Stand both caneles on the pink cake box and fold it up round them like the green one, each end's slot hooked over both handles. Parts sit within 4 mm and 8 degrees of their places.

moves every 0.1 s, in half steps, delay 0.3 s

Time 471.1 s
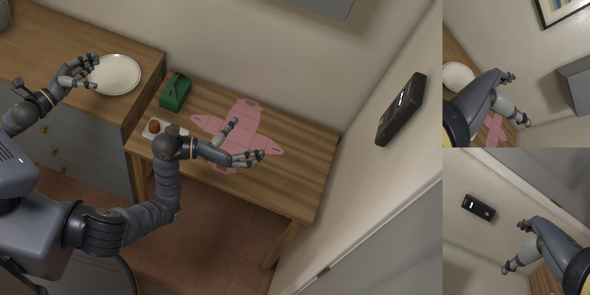C560 R542748402582489556556503417096t515488623i521606624m504606625r487607622l472604602e489833382 L433754454597483517515489402096t515512623i521394624m504394625r487393622l472396602e343823432

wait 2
Li501500500r500511501l500502501
Li502500500m501500500r500542494l502524507
Lm502500500r502564467l506554496
Li502500500r503553448l507562468
Lr502526452l504540454
Ll502514464
Lr500500492
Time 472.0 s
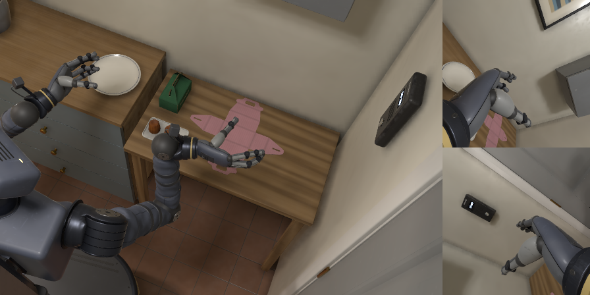C560 R542748402582489556556503417096t515488623i521606624m504606625r487607622l472604602e489833382 L433754454597483517515489402096t515512623i523395624m505394625r488435615l474421609e343823432

Ll501500497
Lr500499499l501500498
Ri501500500r500489501l500498501 Ll501500498
Ri502500500m501500500r500458494l502476507
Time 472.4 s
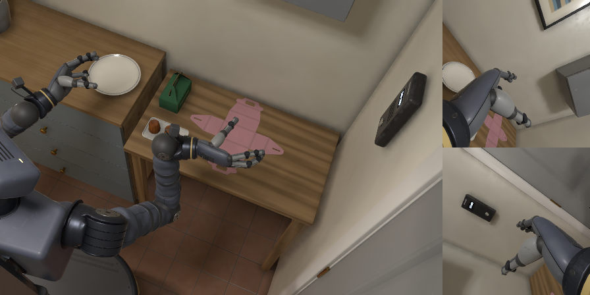C560 R542748402582489556556503417096t515488623i521606624m504606625r487607622l472604602e489833382 L433754454597483517515489402096t515512623i524395624m506394625r490460567l478462564e343823432

Rm502500500r502436467l506446496 Ll500500498
Rm502500500r503447447l507438468
Ri501500500r502475452l504460454
Rl502486464 Ll500499499
Rr500500493
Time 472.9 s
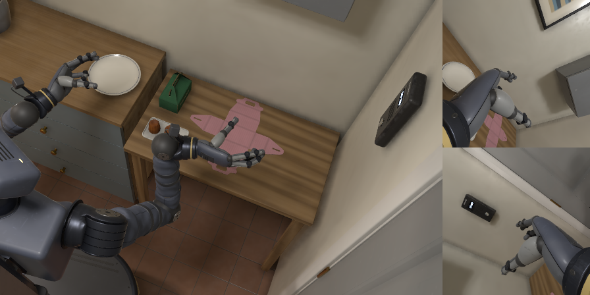C560 R542748402582489556556503417096t515488623i523605624m505606625r488565615l474579609e489833382 L433754454597483517515489402096t515512623i524395624m506394625r490460566l479462562e343823432

Rr500500498l501500497
R500496500l501500498 L500496500
R500484500r500500499l501500498e500484500 L500484500e500484500
R500470500e499470498 L500470500e499468498
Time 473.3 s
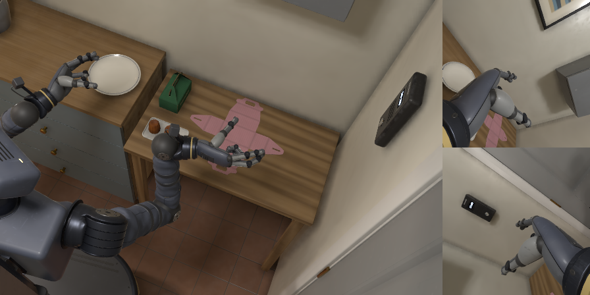C560 R542748402582489556556503417096t515488623i524605624m506606625r490540568l478538564e489833382 L433754454597483517515489402096t515512623i524395624m506394625r490460566l478461560e343823432

R499456498l500500498e501458502 L499456498e500458500
R499448498e504450509 L499448498e506452504
R500450500e503452507 L500450500e504454505
R500458500l500501499e500460500 L500458500e500458500
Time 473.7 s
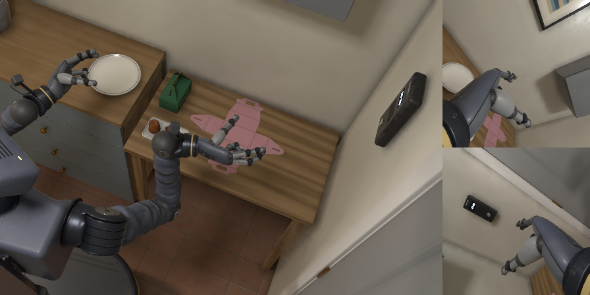C560 R542744402582489556556502417096t515488623i524605624m506606625r490540566l479538562e489829382 L433750454597483516515489402096t515512623i524395624m506394625r490460566l478461560e343819432

R500460500e499460498 L498460501e499460498
R499458498e500460500 L498458501e500460500
R499460498e500460500 L500458500e500460500
R500460500e499460498 L500460500e500460500
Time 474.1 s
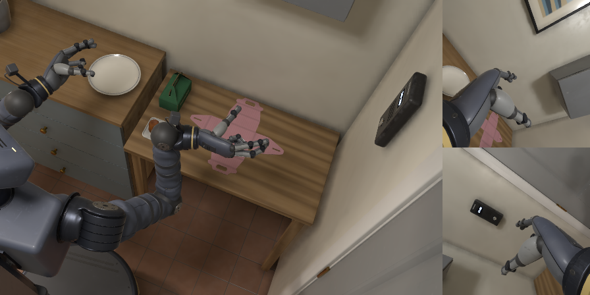C560 R542733402582489556556502418096t515488623i524605624m506606625r490540566l479538560e489818383 L433739454597483516515489402096t515512623i524395624m506394625r490460566l478461560e344809433

R500460500e499460498 L500462500e497460499
R500466500e497466493 L499468498e494464496
R498480501e495478487 L499480498e492476492
hold
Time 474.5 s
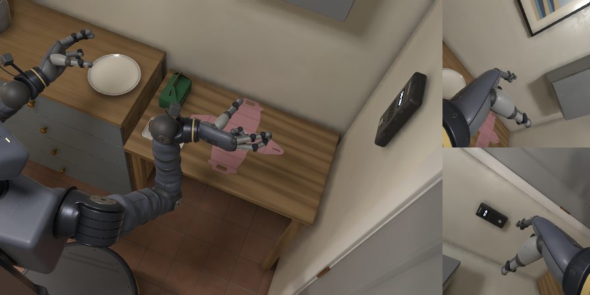C560 R542724402582489556556503417096t515488623i524605624m506606625r490540566l478539560e489809383 L433730454597483517515489402096t515512623i524395624m506394625r490460566l478461560e344800433

hold
hold
hold
L500498500
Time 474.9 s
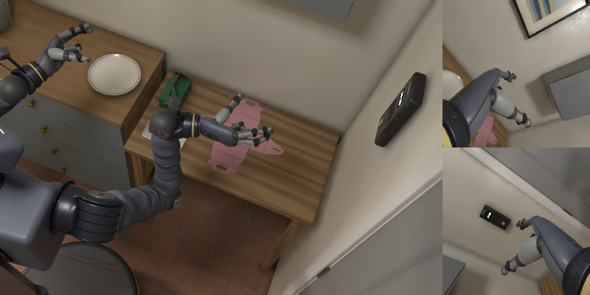C560 R542719402582489556556503417096t515488623i524605624m506606625r490540566l478539560e488804382 L433725454597483517515489402096t515512623i524395624m506394625r490460566l478461560e343795432

hold
hold
hold
hold
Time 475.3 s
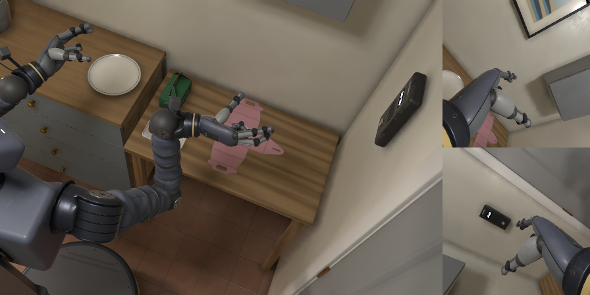C560 R542720402582489556556503418096t515488623i524605624m506606625r490540566l478539560e489804382 L433725454597483517515489402096t515512623i524395624m506394625r490460566l478461560e343795432

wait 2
R492504512497494497500
R481510527493486494500t500501500i500499500m500499500
R471514540490478491500
R465516551486472488500i500499501m501500500
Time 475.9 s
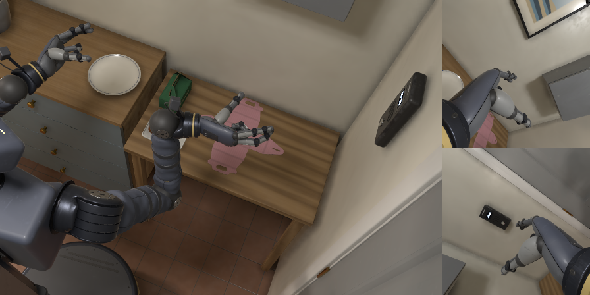C560 R542720402582489556557502418096t515488623i524605624m506606625r490540566l478539560e489804382 L433725454597483517515489402096t515512623i524395624m506394625r490460566l478461560e343795432

R461518557484470487500t500501501m500499500e495522463
R462520559484470487500t500502501i500499501m500498500e501520461
R462520559484470487500e504516462
R462520559484470487500i500498501m500498500e505512465
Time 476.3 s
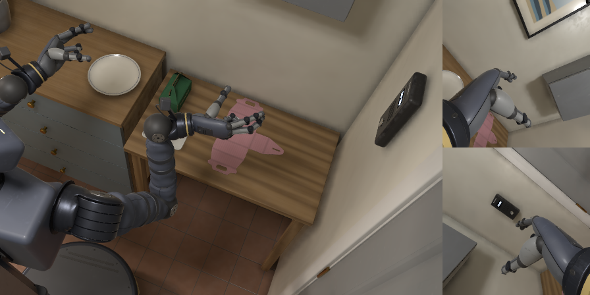C560 R535723413570489571570490430096t515489623i524604625m506606625r490540566l478539560e486809377 L433725454597483516515489402096t515512623i524395624m506394625r490460566l478461560e343795432

R460518560486468486500e510508468
R461518562486468486500e514504470
R463518561484470487500t500507502i500499501m500497501r500500499l500500499e517500473
R464520560484470487500t500502500i500499500m500498500e523496477
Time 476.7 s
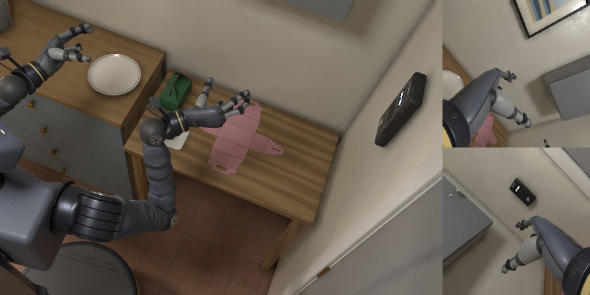C560 R525728427550493586583475449096t515491624i524602625m506604625r490540566l478539560e486812369 L433725454597483516515489402096t515512623i524395624m506394625r490460566l478461560e343795432

R462520559484470487500t500508502i500498501m500496501e526492480
R463518561484470487500t500499499i500500499m500499499l501500500e529488486
R463516561484468487500t500505501i500502500m500498500e532484489
R463516561484468487500t500513502i500496501m500494500r500501498l501500498e536480492
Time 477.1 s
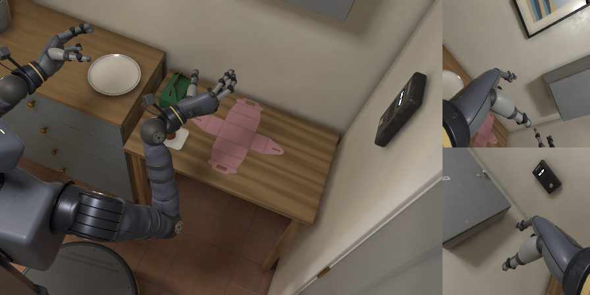C560 R516732441529500596589462474090t515495625i523599626m506601626r490540566l478539559e490812363 L433725454597483517515489402096t515512623i524395624m506394625r490460566l478461560e343795432

R461518562484470487500t500501500i500499500m500498500r500500501l500500501e538476497
R463518561484470487500t500506501i500495501m500495500r500501499l500500499e538472502
R462520559486468486500t500492498i500503499m500501500r500500502l500500501e538470502
R458526556486468486500t500503500i500499500m500496500r500500499l500500499e537470500
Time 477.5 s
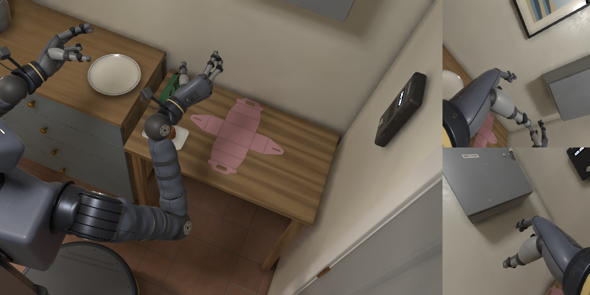C560 R507737456506510599587452500079t515503626i523598626m506597626r490540565l479539558e497809361 L433725454597483517515489402096t515512623i524395624m506394625r490460566l478461560e343795432

R457534548484470487500t500494498i500501499m500502500r500500501l500500501e535472496
R454544541484470487500t500501500m500498500e532472493
R453550537484470487500t500509501i500496501m500495500r500501498l500500498e531474491
R451552533484470487500t500498500i500501500m500499500r500500501l501500500e530472494
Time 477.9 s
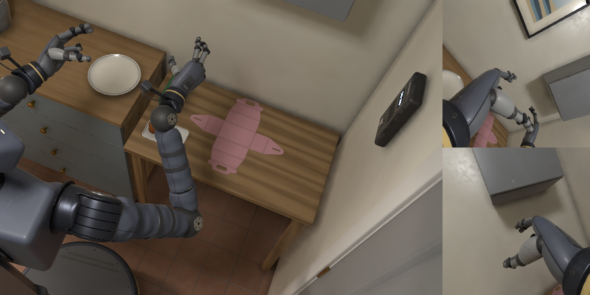C560 R497743469484523596579445526080t515501626i523597626m506595626r490540565l479539559e505803361 L433725454597483517515489402096t515512623i524395624m506394625r490460566l478461560e343795432

R451554533484470487500t500503500i500498500m500498500r500500499l501500499e529468501
R449554534486468486500t500494498i500501499m500503500r500500502l500500502e527464508
R449554534486468486500t500495499r500500501l500500501e526462515
R450554536484470487500t500503500i500499500m500497499r500500499l500500499e525458524
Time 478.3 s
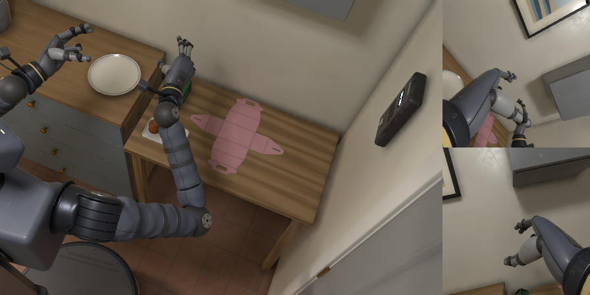C560 R485755476466537587565442550076t515503626i523596626m506592626r490540565l479539558e511797360 L433725454597483517515489402096t515512623i524395624m506394625r490460566l478461560e343795432

R450554536484470487500t500499500i500498500m500500499r500499500l501500500
R447554535484468487500t500507501m500497500r500500499
R447554535484470487500t500499499m500502500r500500501l500500501
R448554537484470487500t500504500i500499500m500496500r500501500
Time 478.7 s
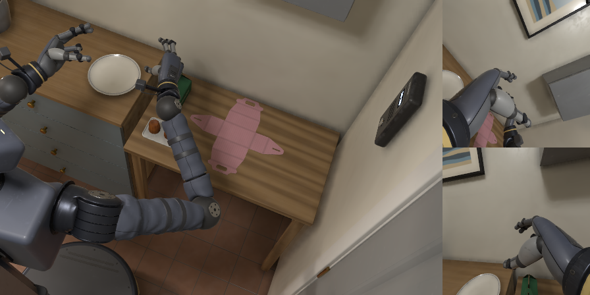C560 R473768484451550572545444570078t515501625i523595626m506592625r490540565l479539559e516789364 L433725454597483517515489402096t515512623i524395624m506394625r490460566l478461560e343795432

R446554536485468485500t500513500i500494501m500492500r500501498l500500498
R446554536485468485500t500501500i501500500m500498500r500500501l501500500
R448554537484470487500t500505500i500497500m500498500r500500499l500500499
R453552537484472487500t500492499i500500499m500504500r500499501l500500501e467472566
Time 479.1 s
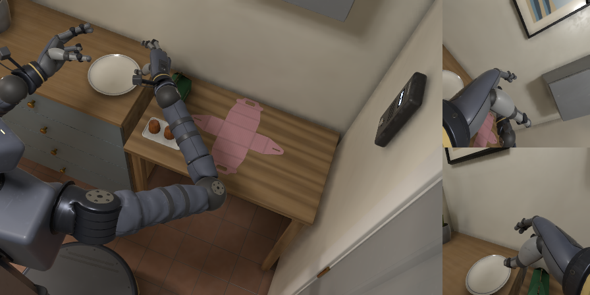C560 R461781491442563552522451584073t515504625i523593626m506591625r490540566l479539559e519778373 L433725454597483517515489402096t515512623i524395624m506394625r490460566l478461560e343795432

R452550535486474486500t500495499r500500501l500500501e449510560
R448548532486472488500
R458538524490478491500
R472526516493484494500
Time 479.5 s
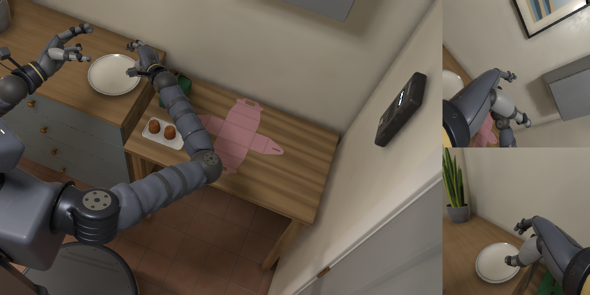C560 R450794498440574530497460592067t515507625i523590626m506589625r490540565l479539559e516767388 L433725454597483517515489402096t515512623i524395624m506394625r490460566l478461560e343795432

R486514508496492495500
R494504502
hold
hold
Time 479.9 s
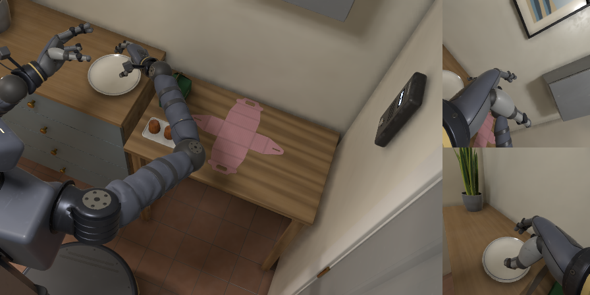C560 R442802503441579515481468593072t515503624i523590625m506590625r490540566l479539560e504771398 L433725454597483517515489402096t515512623i524395624m506394625r490460566l478461560e343795432

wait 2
B500500497
B499500490
B498500482
B497500475
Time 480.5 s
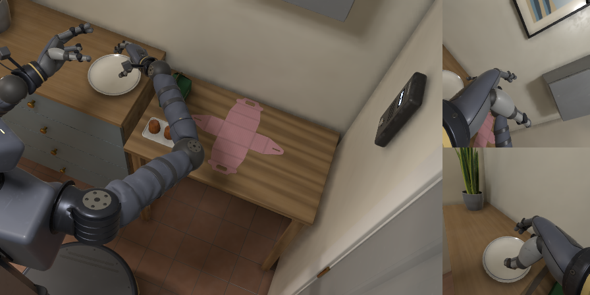C560 R442802503441580515481468593072t515503624i523590625m506590625r490540566l479539560e503771399 L433725454597483517515489402096t515512623i524395624m506394625r490460566l478461560e343795432

R504500498 L503498497 B496500468
R504500498 B495500461
B494500454
L501500497 B494500448
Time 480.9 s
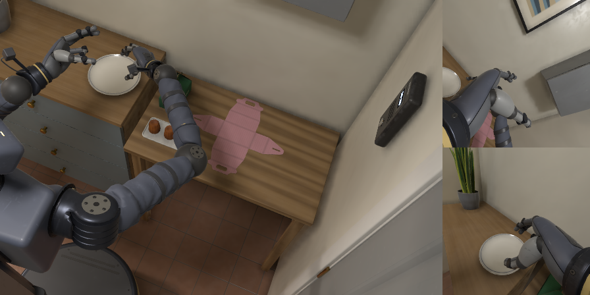C560 R450802500442580518485468594072t515503624i523590625m506590625r490540566l479539560e506771393 L439725451598483512510489401096t515512623i524395624m506394625r490460566l478461560e348795434

B493500443
B492500438
R501498497 B492500433
R501498497 L501498497 B492501429
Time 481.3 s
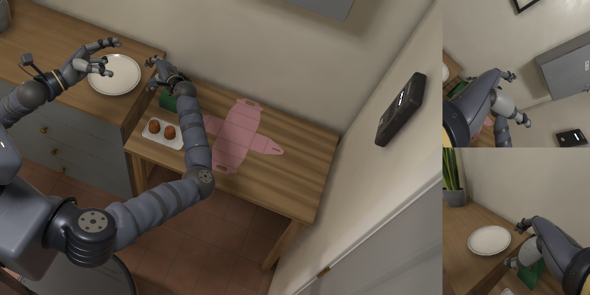C560 R471802488445580526498468595072t515503624i523590625m506590625r490540566l479539560e512771374 L453725442598483498496489401096t515512623i524395624m506394625r490460566l478461560e361795437

B491501426
B490501423
B490501421
B490501419
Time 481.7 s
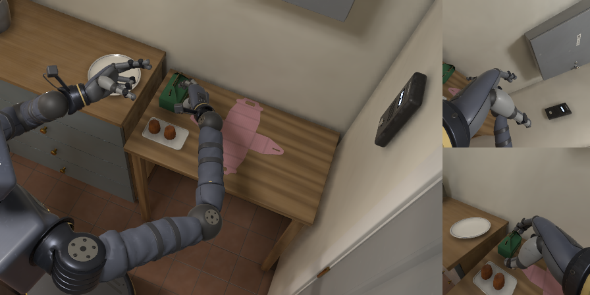C560 R499802465451580536518468593072t515503624i523590625m506590625r490540566l479539560e516771346 L472725424596483478476489404096t515512623i524395624m506394625r490460566l478461560e381795438

B490501419
B490501419
B490501419
B490501420
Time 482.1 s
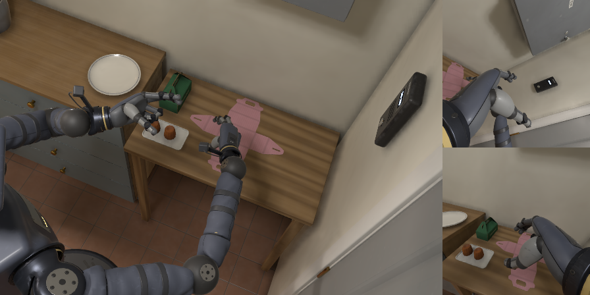C560 R526802432462579547540468586072t515503624i523590625m506590625r490540566l479539560e512771312 L489725398588483455453489412096t515512623i524395624m506394625r490460566l478461560e404794434

B491501422
B491501425
B491501429
B492501433
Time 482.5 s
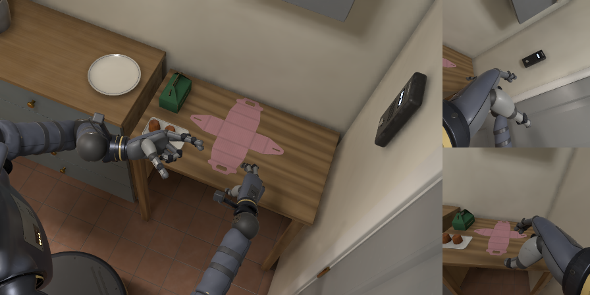C560 R543802391475579555560468573072t515503624i523590625m506590625r490540566l479539560e501771279 L500725368574483435433489427096t515512623i524395624m506394625r490460566l478461560e426794424

B493501437
B493501442
B493501447
R499500503 L499500503 B494500453
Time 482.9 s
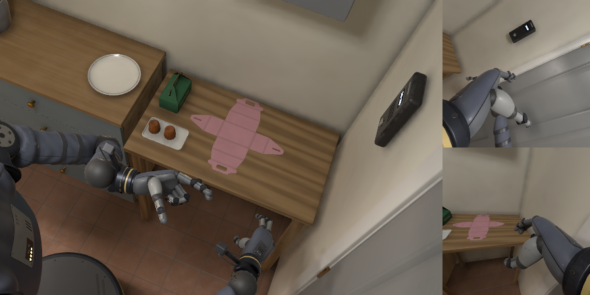C560 R550802353488579559575468558072t515503624i523590625m506590625r490540566l479539560e483771253 L502725339557483420418489444096t515512623i524395624m506394625r490460566l478461560e443794411

B495500460
B496500466
B497500473
R501500502 B498500480
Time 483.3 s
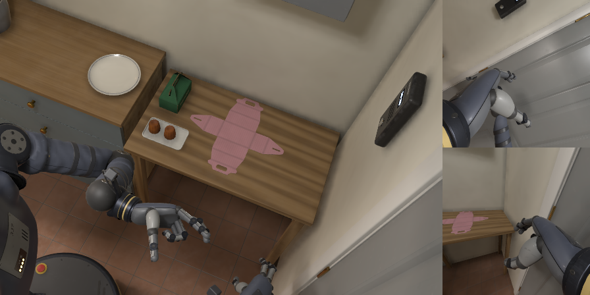C560 R549802323498579561584468545072t515503624i523590625m506590625r490540566l479539560e467771236 L500725318543483411410489458096t515512623i524395624m506394625r490460566l478461560e454795398

L501500502 B499500487
R500500504 L500500504
B503500504
B510500514
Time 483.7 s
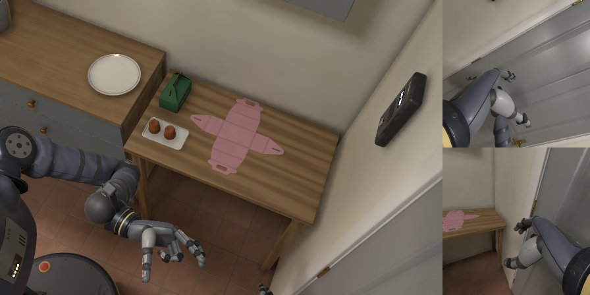C560 R547802309503579561587468537072t515503624i523590625m506590625r490540566l479539560e457771229 L498725308535483408407489466096t515512623i524395624m506394625r490460566l478461560e458795392

B518501525
R508504503500498500500 B526501534
L509504505 B533501541
R503502503 B539502549
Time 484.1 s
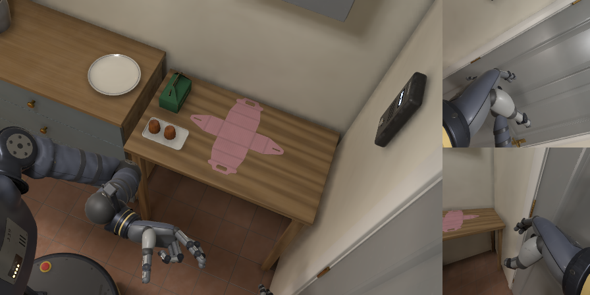C560 R548801310503579561587468538072t515503624i523590625m506590625r490540566l479539560e460771229 L498725309536483408407489465096t515512623i524395624m506394625r490460566l478461560e459795393

R501500502 B544503559
B548503565
B552503568
R502502504 B555504573
